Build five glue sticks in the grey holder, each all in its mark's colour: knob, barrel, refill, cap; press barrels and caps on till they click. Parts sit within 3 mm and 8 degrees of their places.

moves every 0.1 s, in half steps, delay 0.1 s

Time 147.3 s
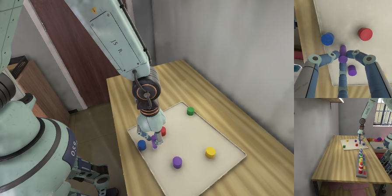C540 R492622328500600500600500496018t500483647i515508648m485508648e454482325

Rt500512494i484491490m516491490
R499498502t500513494i484491490m517491490
R498482506m516492491
R496466516t500512494
R494458547m516491491
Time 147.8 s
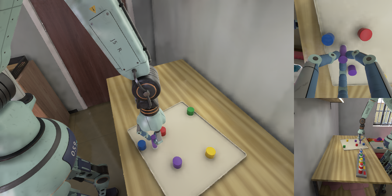C540 R492621328500600500600500495016t500484646i514508646m486508646e453481326

R489460577
R485464593
R483466598
R483468598
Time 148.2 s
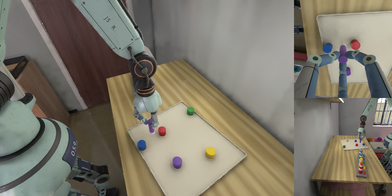C540 R490612343500600500600500496016t500484646i514508646m486508646e445476332

R484470596
R483470598
R485470599
R484470601
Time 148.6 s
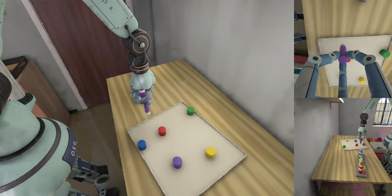C540 R486606364500600499600500496016t500484646i514508646m486508646e439474341

R482470600
R484470596
R484470596
R485476594
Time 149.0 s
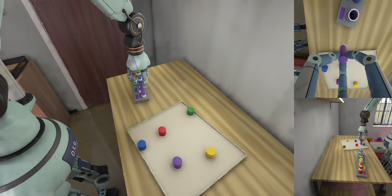C540 R482599386500600499600500496016t500484646i514508646m486508646e435474349

R485482588
R489494566
R495506537
R498508516
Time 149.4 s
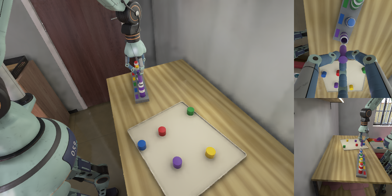C540 R479595405500600499600500495016t500484646i514508646m486508646e433477357

R499504508
hold
hold
hold
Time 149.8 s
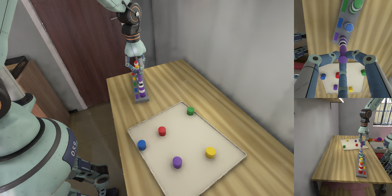C540 R479596407500600500600500495016t500484646i514508646m486508646e434478358

hold
hold
R500506500
R500510500499500502500
R500510500
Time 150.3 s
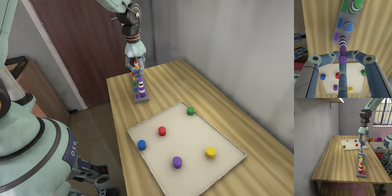C540 R479597407500600500600500496016t500484646i514508646m486508646e434478359

R500510500
R498512499
R500514500
hold
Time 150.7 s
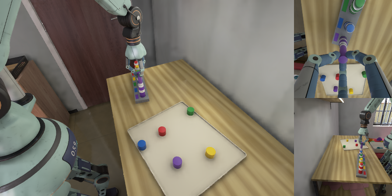C540 R479600407499600500600501496016t500484646i514508646m486508646e435479360

hold
hold
R498500499
R498504499
R500518500
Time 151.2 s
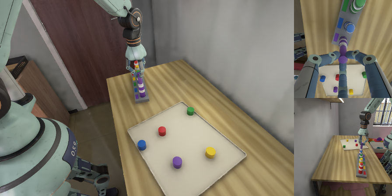C540 R479600407499600500600501496016t500484646i514508646m486508646e435480360

R502534501
R502544501
R500546500
R498540499
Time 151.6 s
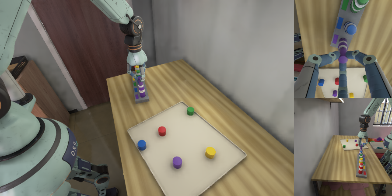C540 R479608407499600500600501496016t500484646i514508646m486508646e438483362

R500532500t500509496i488493494m512493494
R500518500t500503499i496497498m504498498
Rt500499500i501501500m499501500
Rt500497500i503502500m497502500
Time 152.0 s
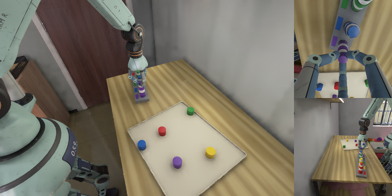C540 R479614407499600500600501496017t500483647i514508647m485508647e440487365

Rt500495500i504502500m496502500
Rt500493500i507504500m494504500
Rt500495500m496503500
Ri503502500
